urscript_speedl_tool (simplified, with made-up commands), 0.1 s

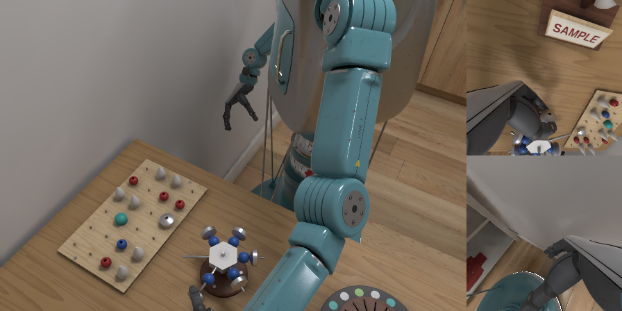R 29 1036 1094, 24 61 -75, -81 56 20, 96, tips 15 -12 123, 21 106 124, 4 106 125. L -65 762 336, -38 20 90, -20 -97 13, 14, tips 15 -26 124, 15 -67 125, 7 -45 64. Base. Camera 1598, 0 74 67, 100 0 0

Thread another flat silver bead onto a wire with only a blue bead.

right: speedl(in_tool([0.000, 0.000, 0.000, 0.00, 0.00, 0.00]), a=5)
right: rq_move(0)
right: set_thumb([0.000, 0.000, 0.000])
right: set_index([0.000, 0.000, 0.000])
right: set_middle([0.000, 0.000, 0.000])
left: speedl(in_tool([-0.020, -0.003, 0.020, 0.00, 0.00, 0.00]), a=5)
left: rq_move(255)
left: set_thumb([0.000, 0.000, 0.000])
left: set_index([0.000, 0.000, 0.000])
left: set_middle([0.000, 0.000, 0.000])
set_base([0.000, 0.000, 0.00])
